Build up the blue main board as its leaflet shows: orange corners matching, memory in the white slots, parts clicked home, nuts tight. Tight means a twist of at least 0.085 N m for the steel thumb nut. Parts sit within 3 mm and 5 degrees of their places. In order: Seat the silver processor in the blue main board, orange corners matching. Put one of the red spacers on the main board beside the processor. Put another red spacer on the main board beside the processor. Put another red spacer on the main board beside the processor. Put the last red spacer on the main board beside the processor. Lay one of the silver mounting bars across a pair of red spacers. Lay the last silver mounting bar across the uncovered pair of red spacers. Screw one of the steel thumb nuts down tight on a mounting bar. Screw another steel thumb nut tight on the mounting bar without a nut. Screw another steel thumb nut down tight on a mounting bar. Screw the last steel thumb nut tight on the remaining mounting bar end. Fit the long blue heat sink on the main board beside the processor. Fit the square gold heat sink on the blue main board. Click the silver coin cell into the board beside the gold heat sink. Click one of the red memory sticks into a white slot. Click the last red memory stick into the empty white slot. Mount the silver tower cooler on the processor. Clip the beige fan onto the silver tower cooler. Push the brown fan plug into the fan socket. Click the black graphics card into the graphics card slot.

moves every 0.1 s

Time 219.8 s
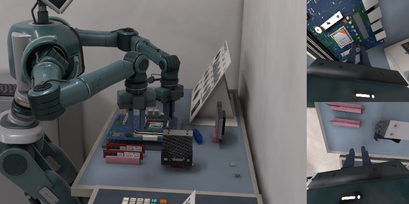C520 R486643582499600500597501523021e431602535 L514665666500600501576499565013e473601728

hold
hold
L499500500500499500510
L499500500500499500509
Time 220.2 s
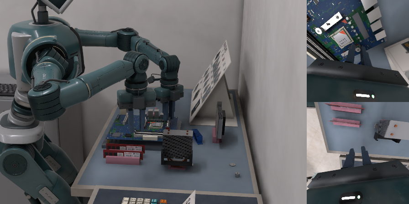C520 R486643582499600500597501523021e431602535 L514665666500600501576500565022e473601728

hold
hold
L501500500500496500500
L501500500500477500500e500497500
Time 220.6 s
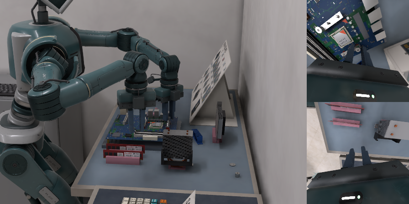C520 R486643582499600500597501523021e431602535 L514665666500600501572500570022e473601728

L500500500500456500500
L500500500500446500500
L500499500500444500500e500496500
L500500500500443500500
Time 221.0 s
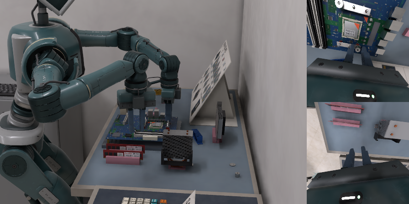C520 R486643582499600500597501523021e431603535 L514665666500600501502499600022e473600728

L500500500500443500500
L499500500500443500500
L500500500500444500500e500497499
L500500500500444500500
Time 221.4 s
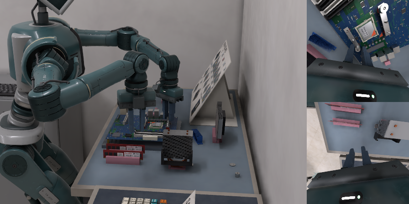C520 R486643582499600500597501523021e431602535 L514665666500600501427499568022e473600728

L500500500500444500500
L500501500500443500500e500499500
L500500500500443500500
L500500500500443500500
